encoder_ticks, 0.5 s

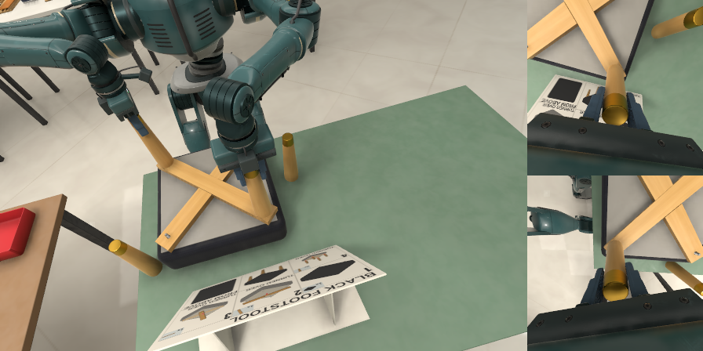R joints 119 50 -111 130 -74 80 -34, 336 -174 291, 0 1 -100, 95 31 0, 35. L joints 92 11 -83 52 -92 98 45, 593 90 290, -1 0 -100, -8 100 0, 35. Torso joints 391. Base. Camera 927 110 752, -58 1 -81, 21 97 -14
3408,2620,785,3523,1204,2958,1665,35,3096,2177,1109,2643,996,3162,2565,35,391,0,0,2048

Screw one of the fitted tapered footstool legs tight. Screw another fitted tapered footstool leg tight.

3460,2612,728,3529,1217,2923,2344,0,3100,2182,1103,2644,1001,3155,1871,0,391,0,0,2048
